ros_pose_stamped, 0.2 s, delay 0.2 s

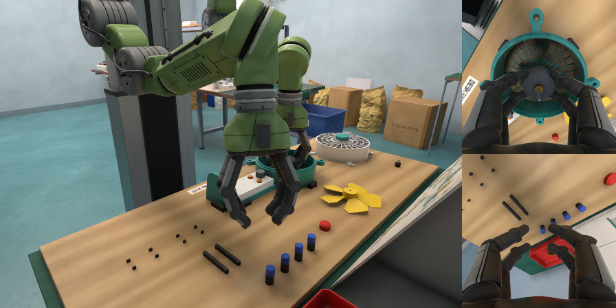R 601 -201 111, 17 -12 -98, 56 83 0, 30, tips 18 -23 147, 18 23 147, -18 23 146, -18 -23 147. L 427 87 57, 0 0 -100, 74 67 0, 31, tips 19 23 146, 18 -24 146, -18 -24 146, -18 24 146. Base. Camera 853 -475 351, -70 61 -37, 67 75 -2
right_pose: {position: {x: 0.6011, y: -0.2009, z: 0.1108}, orientation: {x: 0.293, y: 0.950, z: -0.030, w: 0.100}}
right_gripper: {position: 0.0298}
right_thumb: {thumb_x: 0.0181, thumb_y: -0.0229, thumb_z: 0.1466}
right_index: {index_x: 0.0184, index_y: 0.0229, index_z: 0.1465}
right_middle: {middle_x: -0.0184, middle_y: 0.0230, middle_z: 0.1464}
right_ring: {ring_x: -0.0184, ring_y: -0.0229, ring_z: 0.1469}
left_pose: {position: {x: 0.4271, y: 0.0875, z: 0.0571}, orientation: {x: -0.404, y: -0.915, z: 0.002, w: 0.002}}
left_gripper: {position: 0.0311}
left_thumb: {thumb_x: 0.0189, thumb_y: 0.0230, thumb_z: 0.1460}
left_index: {index_x: 0.0184, index_y: -0.0241, index_z: 0.1461}
left_middle: {middle_x: -0.0184, middle_y: -0.0236, middle_z: 0.1456}
left_ring: {ring_x: -0.0184, ring_y: 0.0237, ring_z: 0.1456}
base: {forward: 0.0000, left: 0.0000, turn_left: 0.000}

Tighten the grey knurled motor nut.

right_pose: {position: {x: 0.6010, y: -0.2010, z: 0.1110}, orientation: {x: 0.293, y: 0.950, z: -0.030, w: 0.101}}
right_thumb: {thumb_x: 0.0181, thumb_y: -0.0225, thumb_z: 0.1462}
right_index: {index_x: 0.0184, index_y: 0.0232, index_z: 0.1466}
right_middle: {middle_x: -0.0184, middle_y: 0.0233, middle_z: 0.1465}
right_ring: {ring_x: -0.0184, ring_y: -0.0226, ring_z: 0.1469}
left_pose: {position: {x: 0.4271, y: 0.0874, z: 0.0575}, orientation: {x: -0.778, y: -0.629, z: 0.000, w: 0.000}}
left_gripper: {position: 0.0167}
left_thumb: {thumb_x: 0.0180, thumb_y: 0.0019, thumb_z: 0.1372}
left_index: {index_x: 0.0184, index_y: 0.0078, index_z: 0.1321}
left_middle: {middle_x: -0.0184, middle_y: 0.0048, middle_z: 0.1337}
left_ring: {ring_x: -0.0184, ring_y: -0.0054, ring_z: 0.1332}
base: {forward: 0.0001, left: 0.0001, turn_left: 0.000}
